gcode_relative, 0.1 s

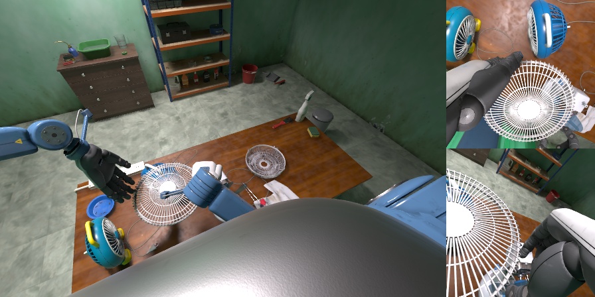R 488 -106 406, 0 0 -100, 93 -36 0, 34, tips 17 28 177, 20 106 178, 9 62 103, -14 57 92, -30 56 83. L 580 78 529, -33 -84 -43, -16 -40 90, 42, tips 79 -148 106, 38 -204 138, 6 -217 145, -25 -206 138, -56 -174 121. Camera 128 -29 1095, 58 -27 -77, -42 -91 0

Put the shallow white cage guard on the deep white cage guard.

T1 G91 G1 X6.3 Y-13.7 Z0.7 A0.1 B0.1 C0.6 S32.7
T2 G91 G1 X5.1 Y-12.5 Z1.0 A-0.2 B0.1 C0.6 S26.9
